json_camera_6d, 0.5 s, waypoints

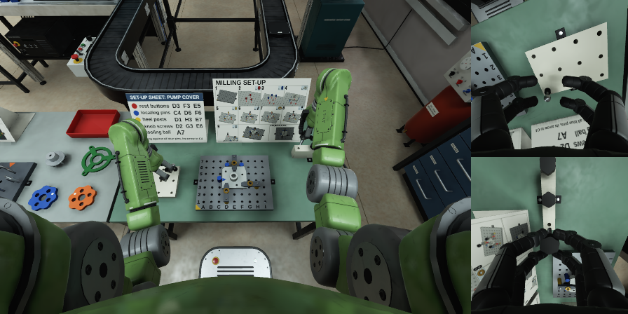R 288 -94 791, 0 49 87, 1 87 -49, 7, tips 20 -10 146, 18 13 146, -18 11 146, -18 -10 146. L -300 63 763, 0 50 87, -94 -29 17, 34, tips 19 25 131, 18 -25 130, -18 -26 131, -18 25 131. Base. Head 0 60. Camera 812, 0 -50 -87
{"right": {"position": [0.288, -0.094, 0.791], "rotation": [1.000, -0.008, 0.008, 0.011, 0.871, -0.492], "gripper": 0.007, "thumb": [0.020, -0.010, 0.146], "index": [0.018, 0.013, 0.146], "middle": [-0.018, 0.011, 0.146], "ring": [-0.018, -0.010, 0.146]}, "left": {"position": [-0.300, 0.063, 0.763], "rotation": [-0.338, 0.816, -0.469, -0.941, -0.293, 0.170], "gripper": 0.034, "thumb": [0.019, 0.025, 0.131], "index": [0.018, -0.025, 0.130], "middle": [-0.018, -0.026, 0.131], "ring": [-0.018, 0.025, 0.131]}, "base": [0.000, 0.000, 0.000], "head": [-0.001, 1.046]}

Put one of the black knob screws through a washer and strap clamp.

{"right": {"position": [0.215, -0.068, 0.728], "rotation": [0.733, -0.588, 0.342, 0.681, 0.636, -0.364], "gripper": 0.000, "thumb": [0.018, 0.001, 0.141], "index": [0.018, -0.004, 0.138], "middle": [-0.018, -0.006, 0.138], "ring": [-0.018, 0.008, 0.137]}, "left": {"position": [-0.301, 0.063, 0.762], "rotation": [-0.338, 0.816, -0.468, -0.941, -0.293, 0.170], "gripper": 0.034, "thumb": [0.018, 0.025, 0.131], "index": [0.018, -0.025, 0.131], "middle": [-0.018, -0.026, 0.131], "ring": [-0.018, 0.025, 0.131]}, "base": [0.000, 0.000, 0.000], "head": [-0.001, 1.045]}
